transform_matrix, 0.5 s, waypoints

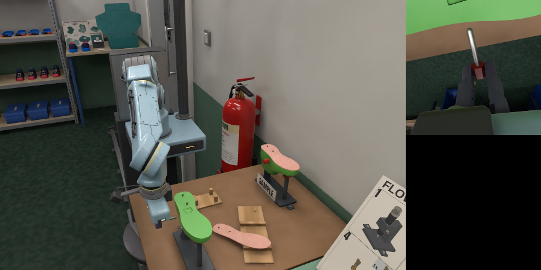R 702 -134 138, -2 0 -100, 100 -1 -2, 14. Camera 1311 -233 698, -83 31 -46, 36 93 -1
matrix: 0.008 1.000 -0.017 0.702 1.000 -0.008 -0.001 -0.134 -0.001 -0.017 -1.000 0.138; gripper: 0.014

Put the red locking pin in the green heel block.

matrix: 0.001 1.000 -0.016 0.703 1.000 -0.001 0.006 -0.121 0.006 -0.016 -1.000 0.136; gripper: 0.000
